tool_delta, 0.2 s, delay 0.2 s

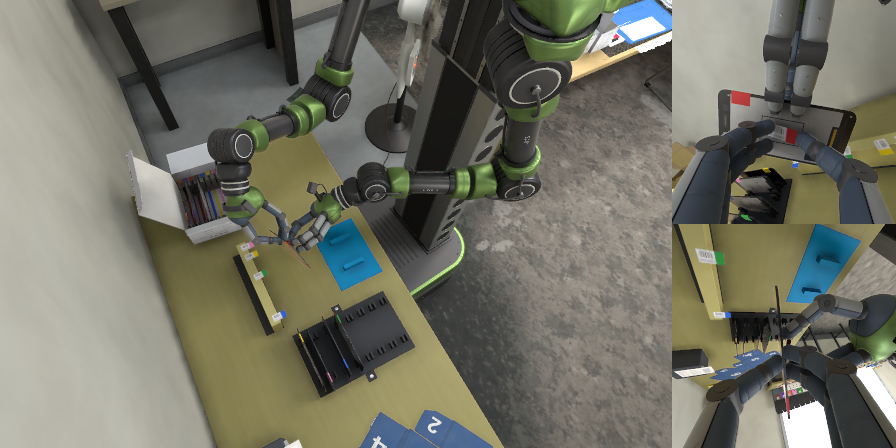R -130 924 443, 60 72 -34, 65 -19 73, 0, tips 0 -8 144, 12 6 146, -12 6 146. L -97 952 444, -66 6 -75, -56 63 54, 23, tips 0 21 146, 12 -18 146, -12 -19 146. Base. Camera 1963, 0 89 46, 100 0 0

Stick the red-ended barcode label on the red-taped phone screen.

R498503500499500490500t500517491i500485492m500483491 L500500501497500500504t500502500i500497500m500498500 B500500500
